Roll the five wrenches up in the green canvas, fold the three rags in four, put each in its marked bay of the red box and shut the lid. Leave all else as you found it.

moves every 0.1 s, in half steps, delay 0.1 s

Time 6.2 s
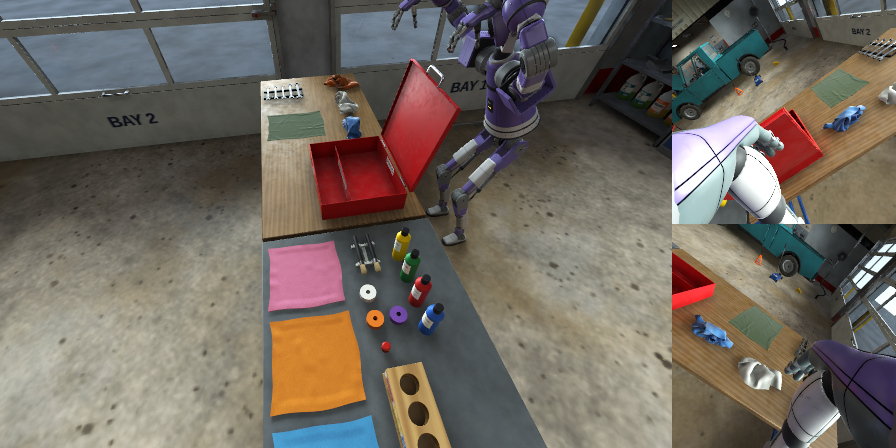C550 R591617690500600500402500482096t515488623i521606624m504606625r487607622e667612723 L625600561500600500598500518096t515512623i521394624m504394625r487393622e667592504

B500462500
B500462500
B499462500
B499462500
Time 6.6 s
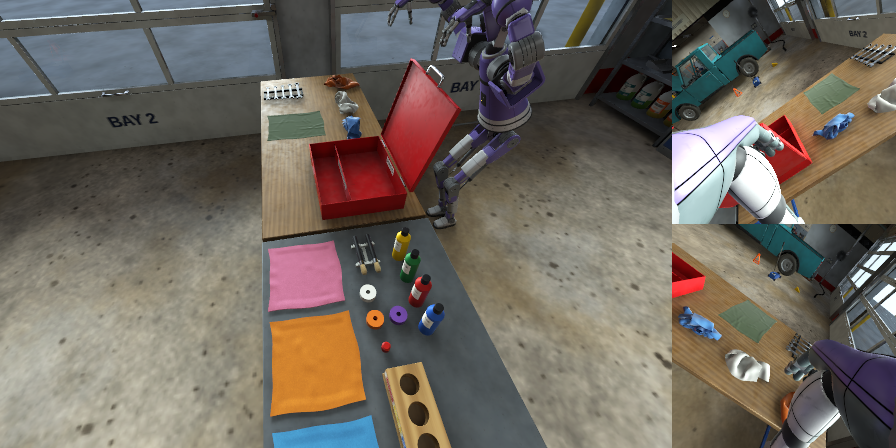C550 R587617707500600500402500481096t515488623i521606624m504606625r487607622e664612740 L622600577500600500598500518096t515512623i521394624m504394625r487393622e664592521

B500463500
B500464501
B500466501
L501500497 B500466500
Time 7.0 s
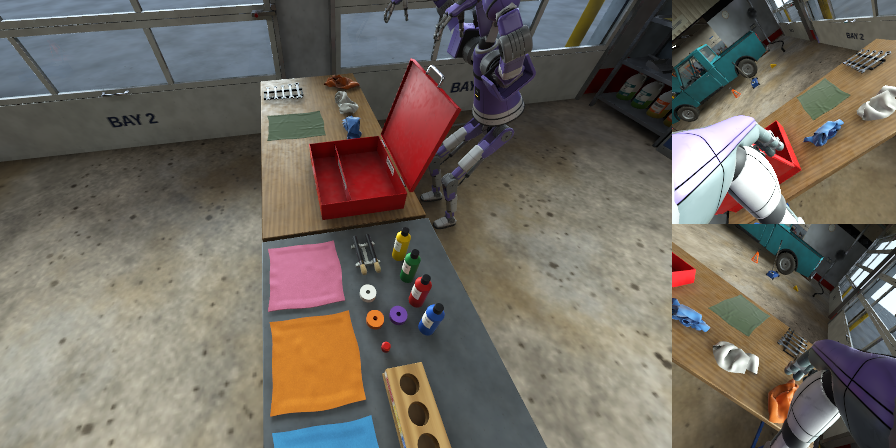C550 R584617724500600500402500481096t515488623i521606624m504606625r487607622e661612756 L618600595500600500598500519096t515512623i521394624m504394625r487393622e662592537

B500467500
B500468500
B500469500
B499470500
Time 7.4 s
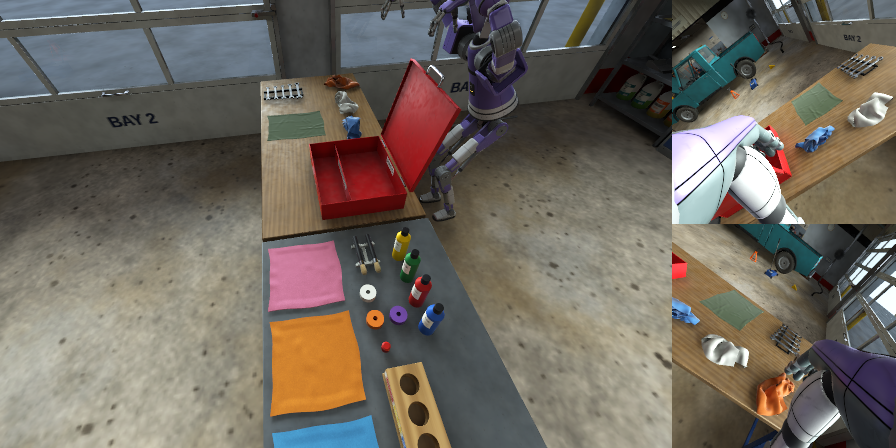C550 R581617739500600500402500481096t515488623i521606624m504606625r487607622e658612770 L616600610500600500598500519096t515512623i521394624m504394625r487393622e659592551

B499472500
B500472500
B500473501
B500475501
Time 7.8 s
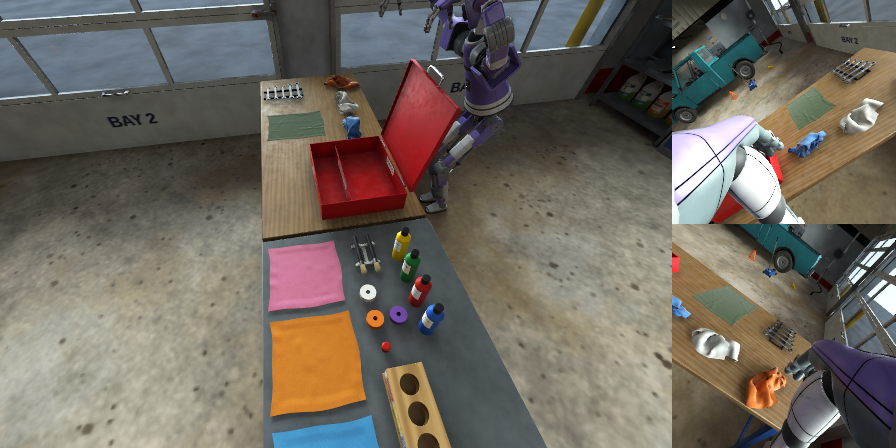C550 R579617751500600500402500481096t515488623i521606624m504606625r487607622e656612783 L614600622500600500598500519096t515512623i521394624m504394625r487393622e657592564

B500477500
B500478500
B500479500
B500480500
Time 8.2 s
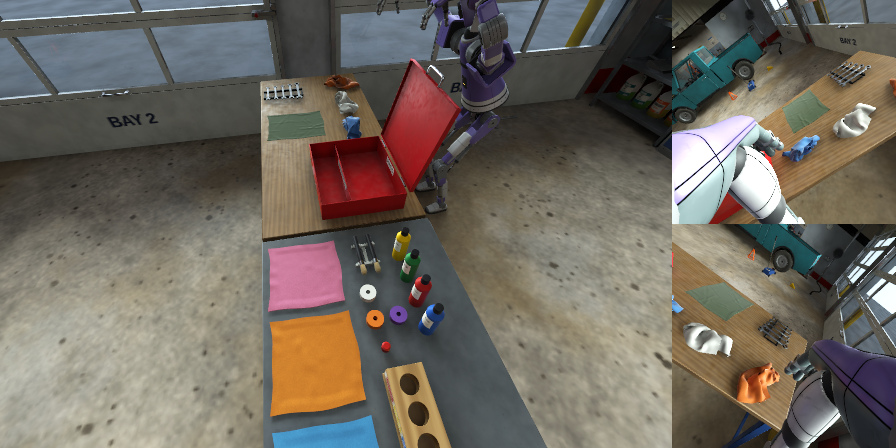C550 R577617761500600500402500481096t515488623i521606624m504606625r487607622e654612793 L612600632500600500598500519096t515512623i521394624m504394625r487393622e655592574

B500482500
B500483500
B500485500
B500486500
